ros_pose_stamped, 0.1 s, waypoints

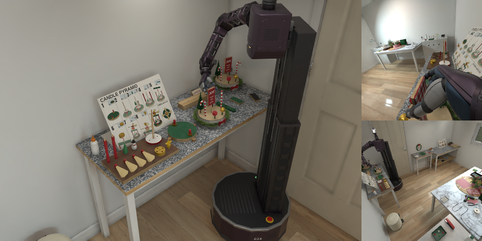R 275 -161 979, -50 61 -62, 77 64 0, 48, tips 12 -2 105, 13 80 106, 5 36 62, -9 34 55, -18 33 49. Base. Camera 500 1545 1949, -2 -82 -57, -100 4 -1
pose: {position: {x: 0.2751, y: -0.1612, z: 0.9785}, orientation: {x: -0.383, y: -0.814, z: -0.186, w: 0.395}}
gripper: {position: 0.0482}
thumb: {thumb_x: 0.0125, thumb_y: -0.0024, thumb_z: 0.1046}
index: {index_x: 0.0125, index_y: 0.0804, index_z: 0.1055}
middle: {middle_x: 0.0053, middle_y: 0.0363, middle_z: 0.0620}
ring: {ring_x: -0.0086, ring_y: 0.0340, ring_z: 0.0553}
little: {little_x: -0.0182, little_y: 0.0332, little_z: 0.0486}
base: {forward: 0.0000, left: 0.0000, turn_left: 0.000}

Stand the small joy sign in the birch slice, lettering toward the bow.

pose: {position: {x: 0.2943, y: -0.1818, z: 0.9984}, orientation: {x: -0.384, y: -0.814, z: -0.186, w: 0.395}}
gripper: {position: 0.0491}
thumb: {thumb_x: 0.0136, thumb_y: -0.0029, thumb_z: 0.1046}
index: {index_x: 0.0123, index_y: 0.0810, index_z: 0.1056}
middle: {middle_x: 0.0053, middle_y: 0.0363, middle_z: 0.0622}
ring: {ring_x: -0.0086, ring_y: 0.0340, ring_z: 0.0555}
little: {little_x: -0.0178, little_y: 0.0332, little_z: 0.0499}
base: {forward: 0.0001, left: 0.0001, turn_left: 0.000}
